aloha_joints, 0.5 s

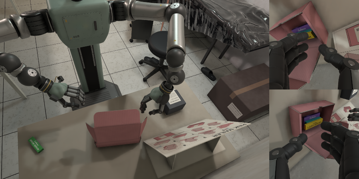R joints 107 69 -100 128 -44 8 73, 515 -136 205, 35 64 -69, 1 73 68, 26, tips 0 -23 145, 23 21 146, 0 21 147, -23 21 147. L joints 113 36 -117 78 -55 37 3, 656 171 172, 8 -46 -89, 76 60 -25, 19, tips 0 18 143, 23 -19 146, 0 -19 146, -23 -20 146. Torso joints 655. Base. Camera 970 -93 898, -51 28 -81, 39 92 7
[1.977, 0.634, -2.044, 1.363, -0.969, 0.643, 0.056, 0.15, 0.000, 0.018, 0.143, 0.023, -0.019, 0.146, 0.000, -0.019, 0.146, -0.023, -0.020, 0.146, 1.869, 1.207, -1.744, 2.226, -0.770, 0.144, 1.281, 0.21, 0.000, -0.023, 0.145, 0.023, 0.021, 0.146, 0.000, 0.021, 0.147, -0.023, 0.021, 0.147, 0.655, 0.000, 0.000, 0.000]

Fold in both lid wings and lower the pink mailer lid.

[1.958, 0.751, -1.976, 1.432, -0.779, 0.543, -0.095, 0.21, 0.000, 0.023, 0.145, 0.023, -0.021, 0.146, 0.000, -0.021, 0.146, -0.023, -0.020, 0.146, 1.939, 1.132, -1.742, 2.189, -0.903, 0.083, 0.998, 0.21, 0.000, -0.023, 0.145, 0.023, 0.021, 0.147, 0.000, 0.021, 0.146, -0.023, 0.021, 0.147, 0.655, 0.000, 0.000, 0.000]
